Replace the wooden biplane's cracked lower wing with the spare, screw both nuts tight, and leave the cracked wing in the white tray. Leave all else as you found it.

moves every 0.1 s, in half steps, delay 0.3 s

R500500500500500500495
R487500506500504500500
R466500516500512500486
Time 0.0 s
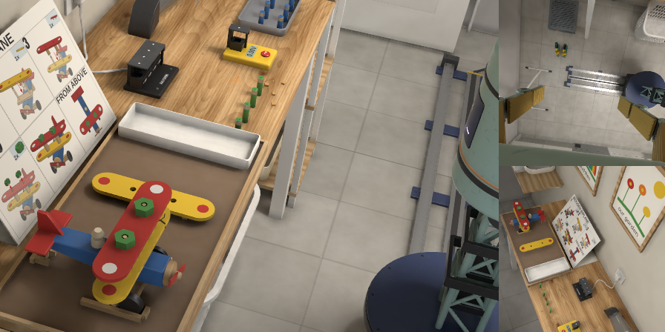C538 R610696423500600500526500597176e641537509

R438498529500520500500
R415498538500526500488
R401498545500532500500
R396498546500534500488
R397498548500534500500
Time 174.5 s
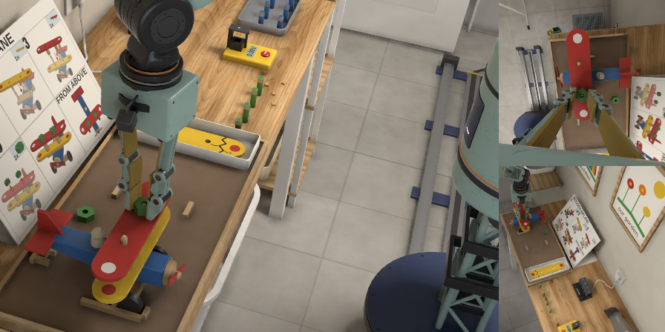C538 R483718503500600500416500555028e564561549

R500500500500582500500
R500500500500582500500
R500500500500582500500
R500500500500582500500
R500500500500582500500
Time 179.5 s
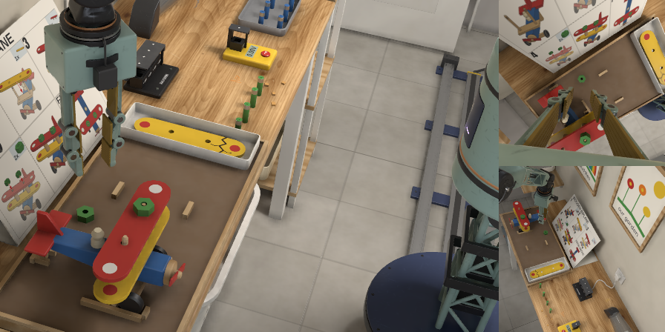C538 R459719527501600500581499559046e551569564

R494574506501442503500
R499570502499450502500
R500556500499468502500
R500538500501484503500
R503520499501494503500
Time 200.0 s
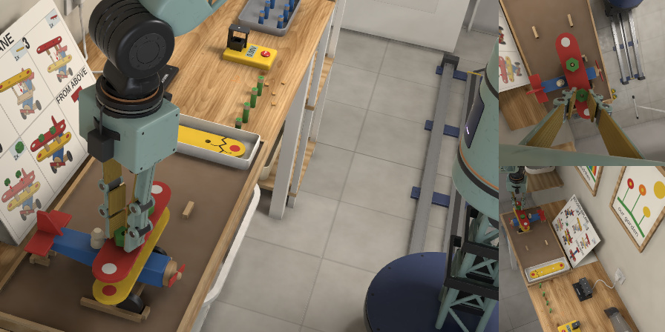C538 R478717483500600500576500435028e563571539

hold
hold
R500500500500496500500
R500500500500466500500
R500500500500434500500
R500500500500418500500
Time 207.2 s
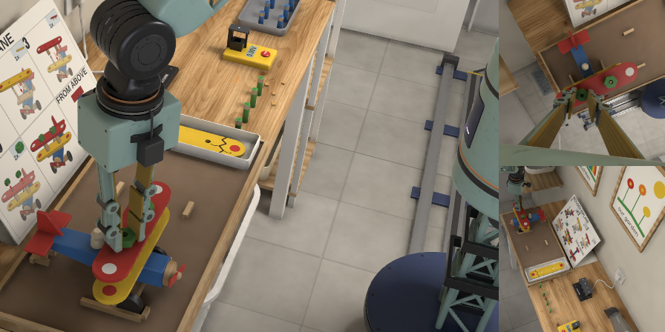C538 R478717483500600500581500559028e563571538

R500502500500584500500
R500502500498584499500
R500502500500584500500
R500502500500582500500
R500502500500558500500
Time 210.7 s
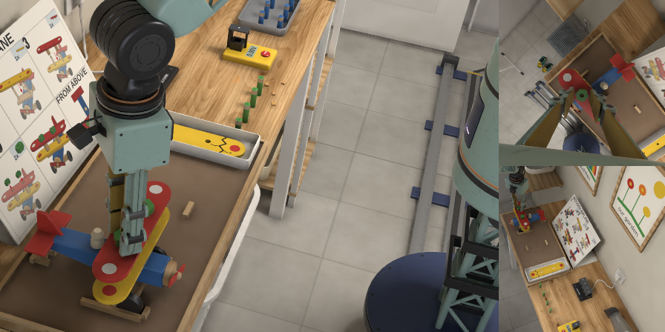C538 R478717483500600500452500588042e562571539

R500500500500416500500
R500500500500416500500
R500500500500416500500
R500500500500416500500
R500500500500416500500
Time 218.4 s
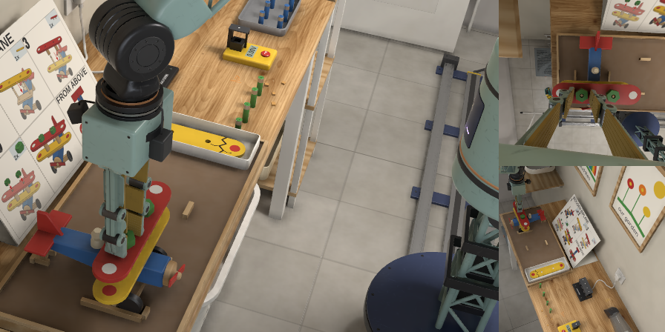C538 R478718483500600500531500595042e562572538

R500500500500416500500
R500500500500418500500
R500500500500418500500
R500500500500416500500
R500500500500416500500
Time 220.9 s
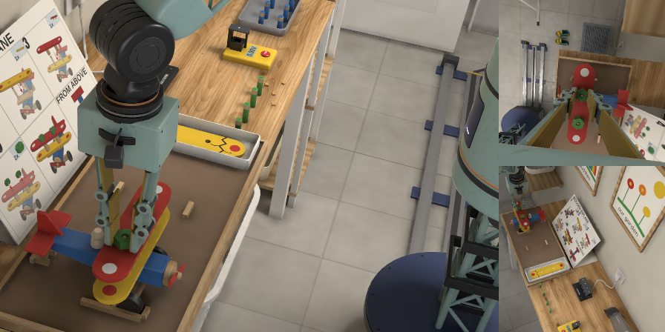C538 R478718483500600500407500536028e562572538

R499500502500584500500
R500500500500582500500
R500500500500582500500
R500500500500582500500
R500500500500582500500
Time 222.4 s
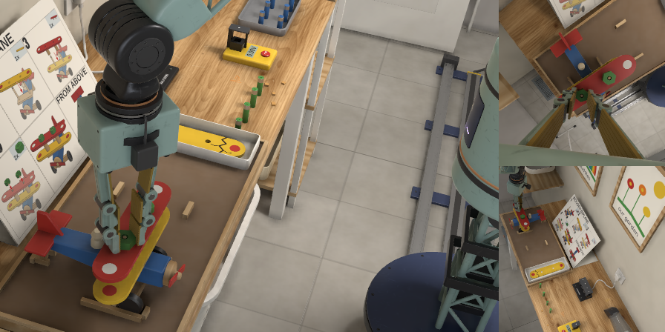C538 R478718483500600500588500547028e562572538

R500500500500526500500
hold
hold
R500500500500514500500
R500500500500530500500
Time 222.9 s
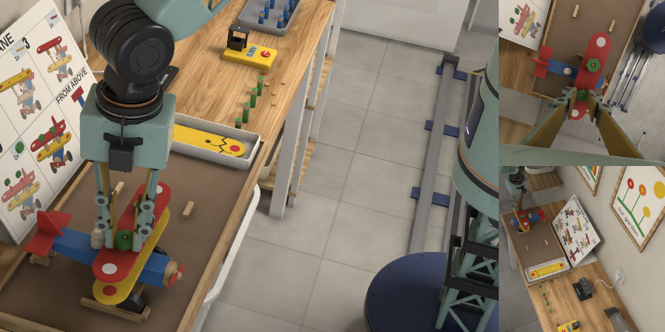C538 R478718483500600500600500492028e562572538

R500500500500538500500
R500500500500538500500
R500500500500538500500
R500500500500538500500
R500500500500530500500
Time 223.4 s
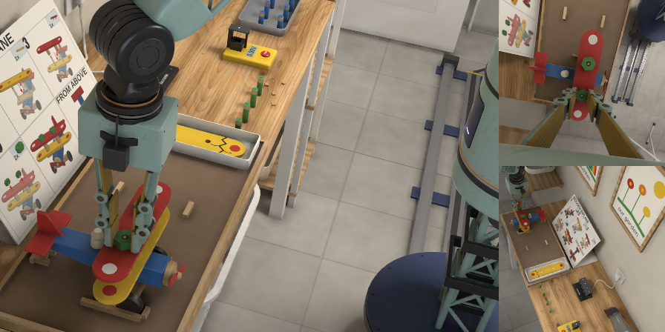C538 R478718483500600500597500474028e562572538

R500500500500490500500
R500500500500480500500
hold
hold
hold
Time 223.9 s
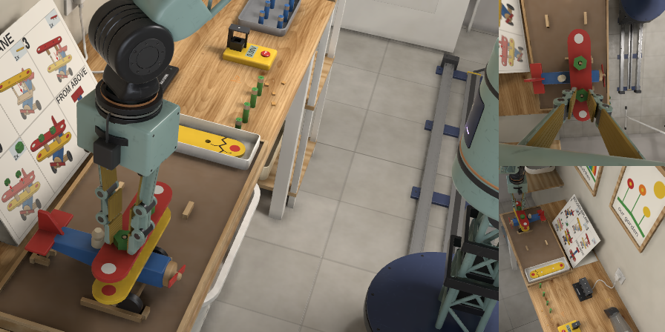C538 R478718483500600500590500456028e562572538

R500500500500496500517
hold
hold
hold
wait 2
R500490500
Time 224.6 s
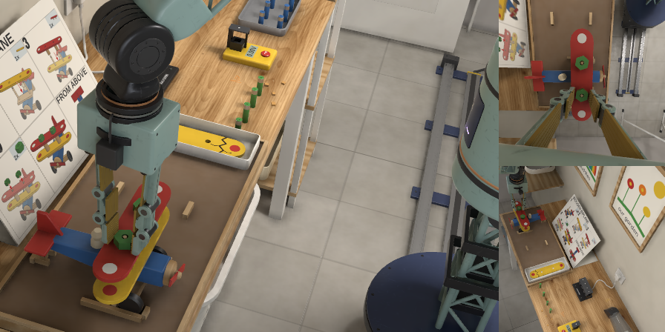C538 R478718483500600500592500460045e562572538

R500472500
R500450500498490503514
R503434502495470508500
R508430505494454513525
R515436510496444514500
R520448513498440513511
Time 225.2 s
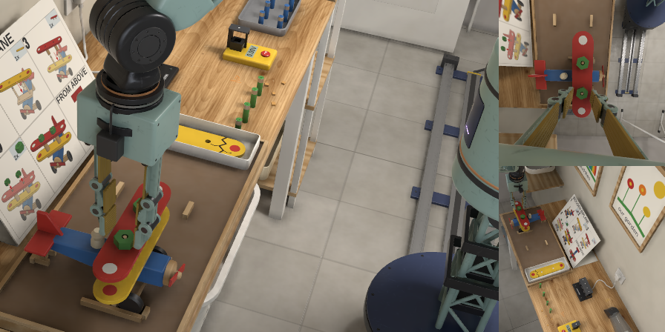C538 R478713483499600499593501463046e564569539

R525458516498440513500
R528464519500440514511
R532470524503440514500
R539472525504440512512
R545472530506442513500
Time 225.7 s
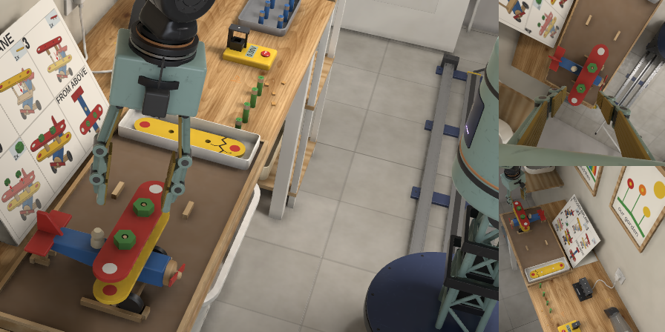C538 R482698486488599492598513512082e575550547

R547472533506444513514
R550472533507448512500
R544474531508458510509
R535480523506470506500
R522488514504482501500
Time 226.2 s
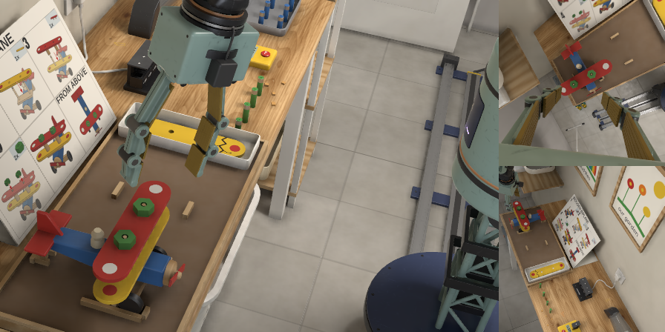C538 R492690493479597486575525561111e587535555

R509496508504492498500
hold
R500500500
hold
hold
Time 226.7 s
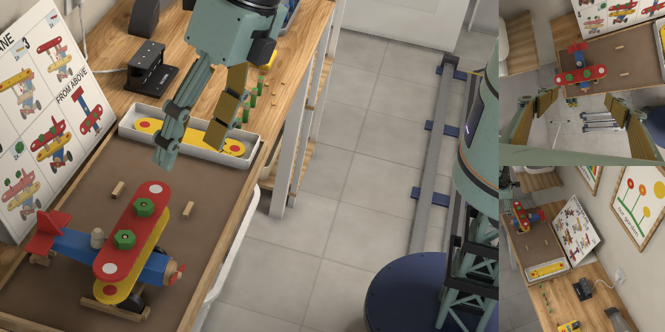C538 R500686498477596484555526579120e595527560

hold
hold
hold
hold
hold
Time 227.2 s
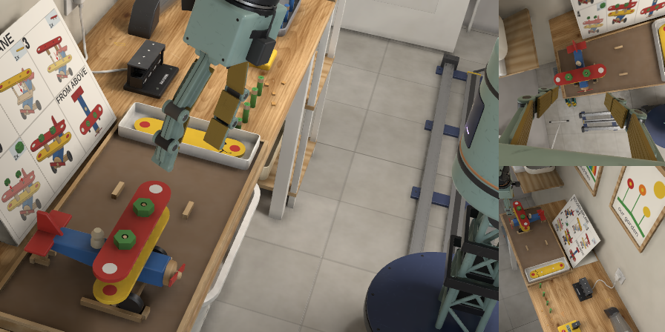C538 R500686498478596485556525579120e594528560

hold
hold
hold
hold
hold
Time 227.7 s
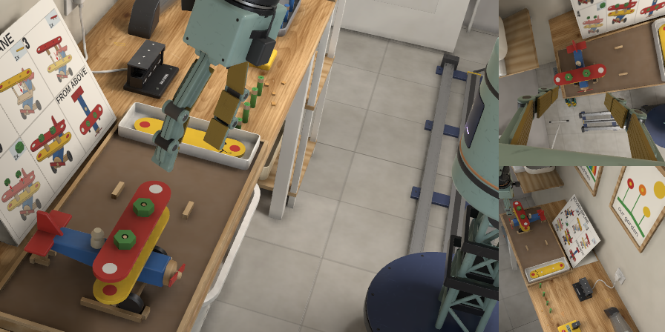C538 R500686498478596485556525579120e594528560

done
